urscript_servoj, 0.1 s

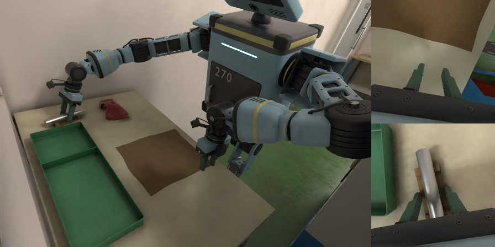R joints 75 40 -74 44 81 -57 -10, 632 -445 876, 34 7 -94, 19 -98 -1, 50. L joints 105 40 -117 126 80 -68 -4, 329 165 942, 0 0 -100, -100 1 0, 38. Torso joints 511. Base. Camera 790 492 1465, -58 -60 -55, -77 62 15
servoj([1.3075, 0.6983, -1.2929, 0.7608, 1.4160, -0.9907, -0.1729]) # right
rq_move(139) # right
servoj([1.8365, 0.7043, -2.0483, 2.1980, 1.3879, -1.1895, -0.0688]) # left
rq_move(168) # left
set_torso([0.511])
set_base([0.000, 0.000, 0.0000])

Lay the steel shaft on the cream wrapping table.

servoj([1.3061, 0.7024, -1.2938, 0.7706, 1.4137, -0.9904, -0.1662]) # right
rq_move(231) # right
set_base([0.000, 0.000, 0.0001])
